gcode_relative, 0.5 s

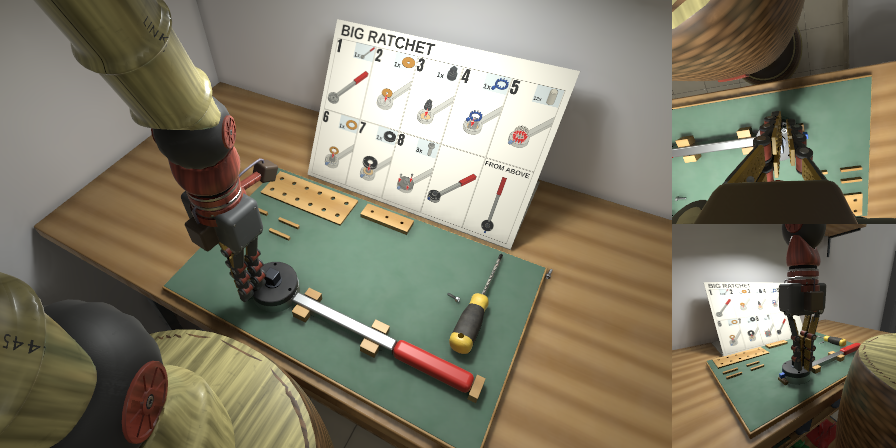R 287 93 80, -2 -1 -100, 16 99 -1, 7. Camera 18 -244 654, 56 35 -75, 47 -88 -6

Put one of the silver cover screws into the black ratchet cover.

G91 G1 X0.2 Y-0.3 Z-4.4 A0.0 B0.0 C0.0 S0.4
